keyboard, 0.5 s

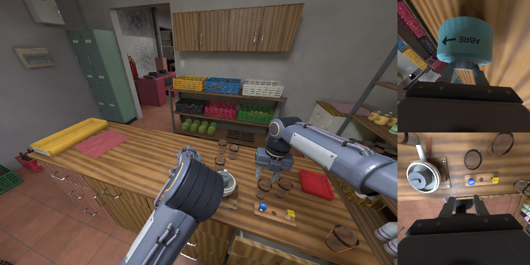R 263 429 346, 0 100 0, 95 0 -30, 47. L -82 544 588, -16 66 74, -55 56 -62, 46. Base. Camera 665, 0 54 84, 100 0 0

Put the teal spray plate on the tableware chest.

L> a12 f15 s25 i3 e25 j25 x10
